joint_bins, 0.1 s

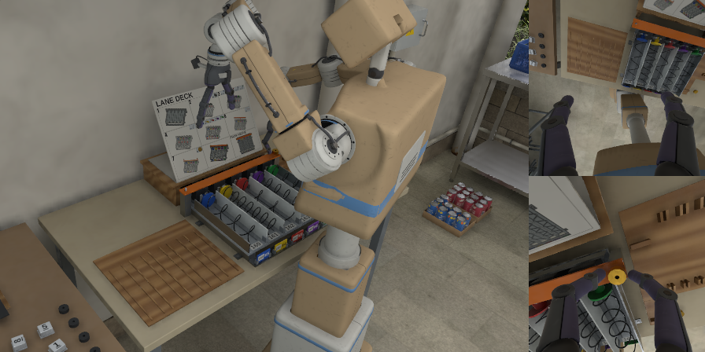R joints 74 30 -105 41 -64 8 -129, 463 -405 117, 0 1 -100, -59 -81 0, 33, tips 0 -25 146, 0 24 147. L joints 136 3 -116 81 -76 49 -106, 394 111 495, 0 0 -100, 0 -100 0, 126, tips 0 75 146, 0 -74 147. Torso joints 718. Base. Camera -305 1108 1105, 39 -74 -55, -85 -52 9

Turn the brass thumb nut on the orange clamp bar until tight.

128 127 128 128 127 126 131 52 128 133 128 128 123 128 128 128 128 128 128 128 128 255 128 128 128 128 128 128 128 128 128 128
